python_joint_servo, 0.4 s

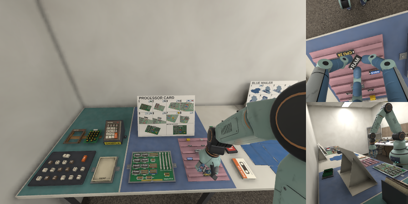R joints 11 14 127 3 31 -58, 350 -69 66, 0 0 -100, 71 71 0, 22, tips 0 -19 147, 16 10 146, -16 10 146. Torso joints 246. Base. Camera 63 207 690, 83 -3 -56, -4 -100 0
arm.servo_j([0.187, 0.246, 2.209, 0.061, 0.533, -1.020])
arm.gripper.move(0.022)
arm.move_thumb(0.000, -0.019, 0.147)
arm.move_index(0.016, 0.010, 0.146)
arm.move_middle(-0.016, 0.010, 0.146)
torso.move(0.246)
base.move(0.000, 0.000, 0.000)

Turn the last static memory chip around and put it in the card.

arm.servo_j([-0.121, 0.249, 2.199, -0.025, 0.543, -1.518])
arm.gripper.move(0.019)
arm.move_thumb(0.000, -0.018, 0.146)
arm.move_index(0.016, 0.009, 0.146)
arm.move_middle(-0.016, 0.009, 0.146)
